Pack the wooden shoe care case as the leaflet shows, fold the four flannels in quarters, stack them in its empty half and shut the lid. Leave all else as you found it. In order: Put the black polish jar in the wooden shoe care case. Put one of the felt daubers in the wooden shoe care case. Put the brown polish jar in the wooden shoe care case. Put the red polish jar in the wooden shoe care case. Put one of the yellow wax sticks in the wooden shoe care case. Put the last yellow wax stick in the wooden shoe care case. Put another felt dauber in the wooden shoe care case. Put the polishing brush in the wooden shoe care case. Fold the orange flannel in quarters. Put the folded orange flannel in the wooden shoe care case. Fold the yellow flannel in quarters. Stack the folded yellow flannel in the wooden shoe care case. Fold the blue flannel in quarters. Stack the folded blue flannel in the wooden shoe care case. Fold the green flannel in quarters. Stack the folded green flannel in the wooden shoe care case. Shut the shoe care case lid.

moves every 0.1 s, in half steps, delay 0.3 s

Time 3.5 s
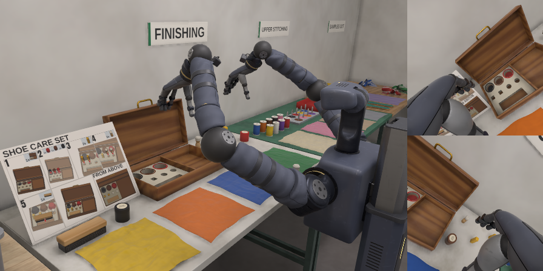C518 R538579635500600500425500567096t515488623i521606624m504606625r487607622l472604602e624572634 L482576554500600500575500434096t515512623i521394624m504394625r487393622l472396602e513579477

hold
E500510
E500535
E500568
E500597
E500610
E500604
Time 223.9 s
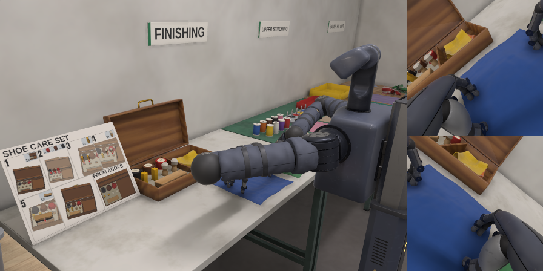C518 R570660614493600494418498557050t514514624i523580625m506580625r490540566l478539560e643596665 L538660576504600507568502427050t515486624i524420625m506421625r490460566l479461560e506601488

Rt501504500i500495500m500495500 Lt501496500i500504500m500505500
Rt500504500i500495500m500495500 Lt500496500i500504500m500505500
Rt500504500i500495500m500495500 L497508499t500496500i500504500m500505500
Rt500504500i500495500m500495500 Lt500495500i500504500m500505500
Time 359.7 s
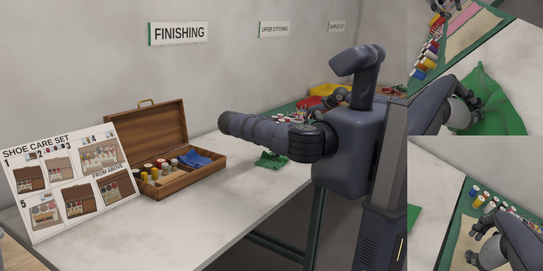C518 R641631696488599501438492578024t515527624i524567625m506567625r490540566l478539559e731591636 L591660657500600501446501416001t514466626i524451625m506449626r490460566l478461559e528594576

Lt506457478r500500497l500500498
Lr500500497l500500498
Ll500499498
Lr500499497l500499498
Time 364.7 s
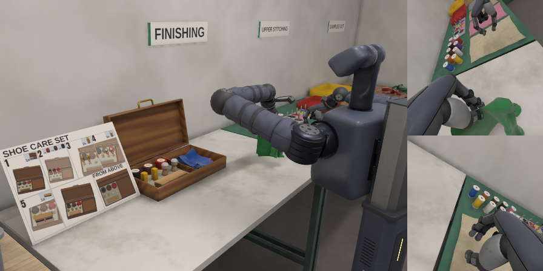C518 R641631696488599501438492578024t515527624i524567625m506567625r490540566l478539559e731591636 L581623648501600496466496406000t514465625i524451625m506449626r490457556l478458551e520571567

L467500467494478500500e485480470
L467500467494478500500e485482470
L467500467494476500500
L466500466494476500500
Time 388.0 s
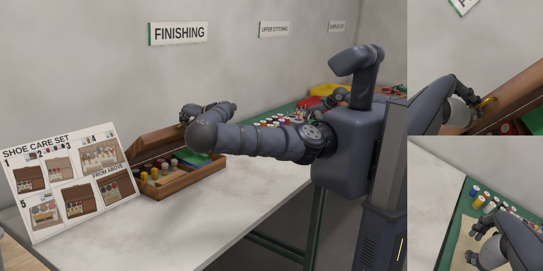C518 R641631696488599501438492578024t515527624i524567625m506567625r490540566l478539559e731591636 L486604600454581537563559450000t515460624i523449626m506449624r490457556l478458551e502578491

L516514488502500504500
L514510491
L512506492501500501500
hold
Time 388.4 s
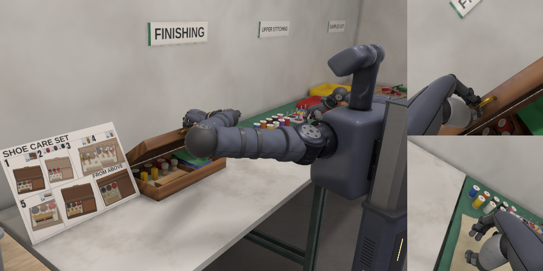C518 R641631696488599501438492578024t515527624i524567625m506567625r490540566l478539559e731591636 L489608597452579539562562451000t515460624i523449626m506449623r490457556l478458551e502581489

hold
hold
L507500495
L508504494500500503500
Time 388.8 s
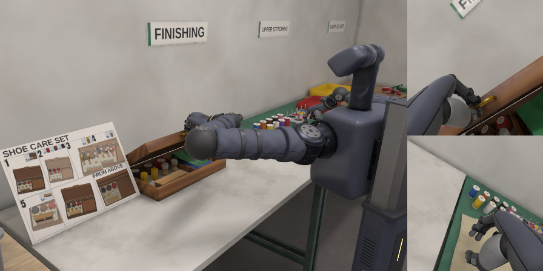C518 R641631696488599501438492578024t515527624i524567625m506567625r490540566l478539559e731591636 L490610596451578540561563452000t515459624i523449626m506450623r490457556l478458551e502582488

L512510492
L515516489500502503500
L516520488500502503500
L515520489502500504500
L515520489502500504500e500500500
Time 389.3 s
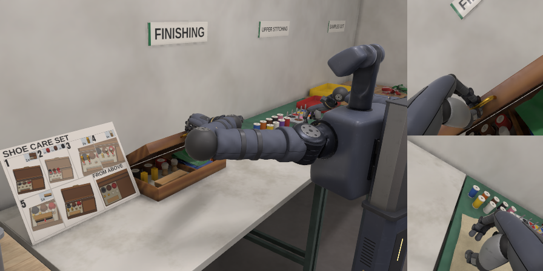C518 R641631696488599501438492578024t515527624i524567625m506567625r490540566l478539559e731591636 L491612596450577540560564452000t515459624i523449626m506450623r490457556l478458551e502583488

L515520489502500504500
L514518491
L515520489501500501500
L515522489503500503500
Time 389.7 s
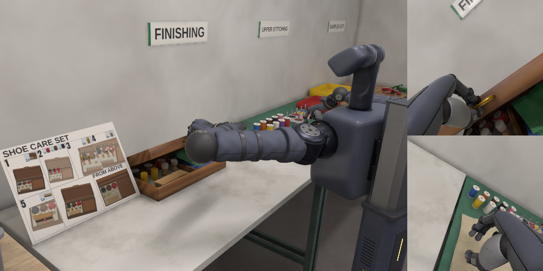C518 R641631696488599501438492578024t515527624i524567625m506567625r490540566l478539559e731591636 L494617593449575541559566453000t515459624i523449626m506450623r490457556l478458551e503584487

L514522491502502504500
L514520491502502504500
L514522491502500504500
L512524492
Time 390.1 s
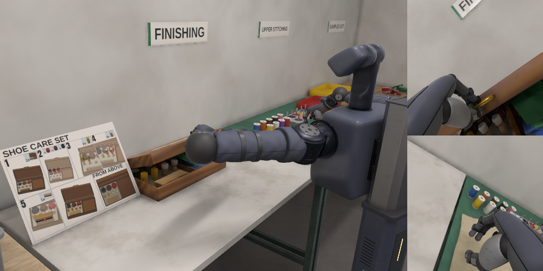C518 R641631696488599501438492578024t515527624i524567625m506567625r490540566l478539559e731591636 L496621592447574542557568454000t515459624i523449626m506450623r490457556l478458551e502585488

L511522491503500503500
L511522491503500503500
L512524492500500503500
Re499500499 L510524492500500503500e497518506
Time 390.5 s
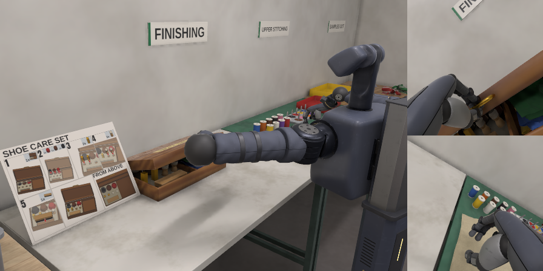C518 R641631696488599501438492578024t515527624i524567625m506567625r490540566l478539559e731591636 L498626590445571544555570455000t515459624i523449626m506450623r490457556l478458551e502587489

L510524492502500504500e500522503
L510526493
L508524494503500503500
L508522494
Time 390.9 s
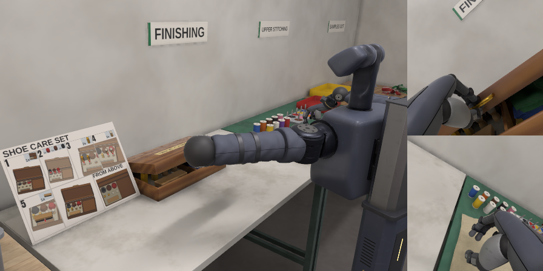C518 R641631696488599501438492578024t515527624i524567625m506567625r490540566l478539559e731591636 L499631589444570545554572456000t515459624i523449626m506450623r490457556l478458551e502590490

L508520494500502503500
L507514495500502503500
L506510497
hold
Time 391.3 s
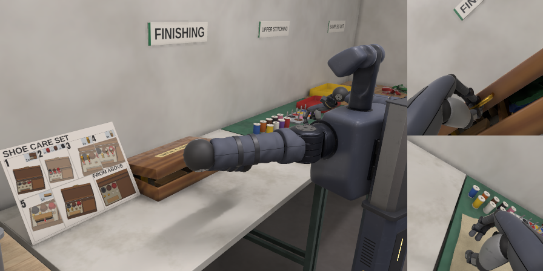C518 R641631696488599501438492578024t515527624i524567625m506567625r490540566l478539559e731591636 L500637588442567546553574458000t515459624i523449626m506450623r490457556l478458551e501593492

hold
hold
L504502498
L504506498
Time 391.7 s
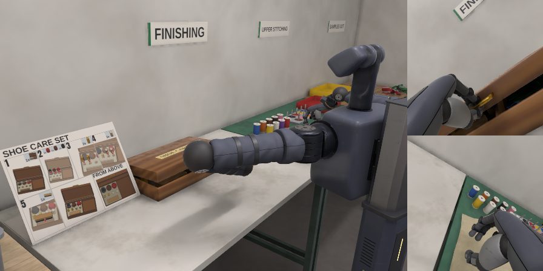C518 R641631696488599501438492578024t515527624i524567625m506567625r490540566l478539559e731591636 L500639588442566547552575458000t515459624i523449626m506450623r490457556l478458551e501594492

L504508498
L503508497
L503510497
L504510498
L504510498t502485495i497512495m499503499
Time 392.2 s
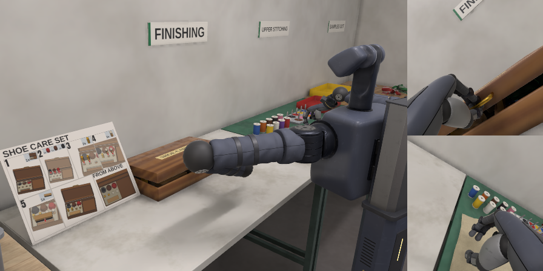C518 R641631696488599501438492578024t515527624i524567625m506567625r490540566l478539559e731591636 L501640588442566547551575458000t515459624i523449626m506450623r490457556l478458551e501594493

L501508499
L501508499
L501508499
L501506499e503512503
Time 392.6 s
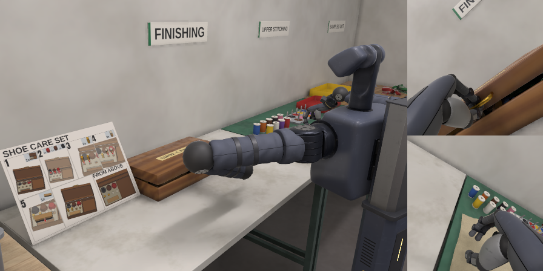C518 R641631696488599501438492578024t515527624i524567625m506567625r490540566l478539559e731591636 L501642588442566547552575458000t515459624i524450625m506451623r490457556l478458551e501595494

Re500500500 L503504500e503512497
L501502499e504510498
L501502499t503484493
hold
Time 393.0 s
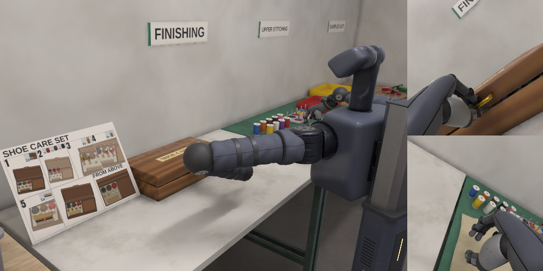C518 R641631696488599501438492578024t515527624i524567625m506567625r490540566l478539559e731592636 L501644588442567547552575458000t515459624i524450625m505451623r490457556l478458551e501596494

L503500500
L501502499
L501502499
L503502500
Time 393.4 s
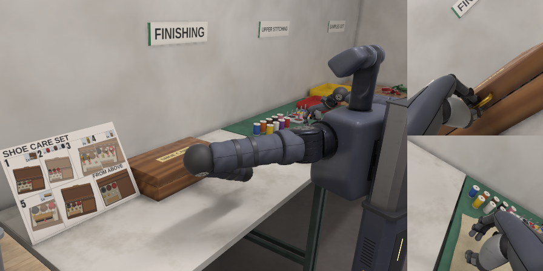C518 R641631696488599501438492578024t515527624i524567625m506567625r490540566l478539559e731592636 L501645588442567547552575458000t515459624i524450625m505451623r490457556l478458551e501597494

L503502500
L501502499
L501502499
L503504500
